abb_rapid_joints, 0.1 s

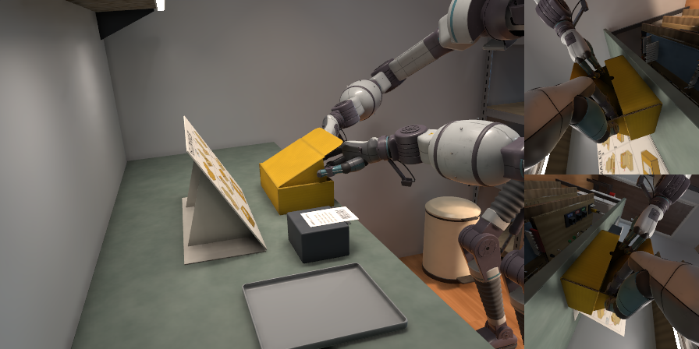R joints 41 64 -41 120 -13 -10 -8, 700 -247 111, 96 -6 -27, 7 100 4, 1, tips 21 40 152, 30 59 154, 6 63 151. L joints 77 43 -83 117 -23 -35 5, 711 -30 110, 96 -4 -28, 2 100 -6, 1, tips 23 -43 152, 31 -62 154, 7 -66 151. Torso joints 441. Base. Camera 1119 1006 489, -21 -92 -32, -97 25 -8
T_ROB_R: MoveAbsJ [40.8,64.2,-40.8,119.5,-12.9,-10.4,-8.4], vmax, fine, tool0;
T_ROB_R: g_MoveTo 0.8;
T_ROB_R: Set_thumb [20.9,40.0,152.5];
T_ROB_R: Set_index [30.1,59.5,153.7];
T_ROB_R: Set_middle [6.3,63.1,151.4];
T_ROB_L: MoveAbsJ [76.8,42.7,-82.8,117.5,-23.1,-34.6,5.2], vmax, fine, tool0;
T_ROB_L: g_MoveTo 0.9;
T_ROB_L: Set_thumb [22.7,-42.6,152.4];
T_ROB_L: Set_index [30.9,-61.8,153.7];
T_ROB_L: Set_middle [6.7,-65.9,150.6];
Set_torso [440.6];
Set_base [0.0,0.0,0.0];

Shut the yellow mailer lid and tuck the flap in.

T_ROB_R: MoveAbsJ [40.8,64.2,-40.8,119.3,-14.0,-10.8,-7.7], vmax, fine, tool0;
T_ROB_R: g_MoveTo 2.6;
T_ROB_R: Set_thumb [21.1,38.9,152.4];
T_ROB_R: Set_index [30.1,58.5,152.7];
T_ROB_R: Set_middle [6.3,66.1,152.4];
T_ROB_L: MoveAbsJ [76.9,42.7,-82.9,117.4,-23.0,-34.8,5.0], vmax, fine, tool0;
T_ROB_L: g_MoveTo 2.2;
T_ROB_L: Set_thumb [22.7,-41.6,152.4];
T_ROB_L: Set_index [30.9,-61.9,152.7];
T_ROB_L: Set_middle [6.7,-67.6,151.2];
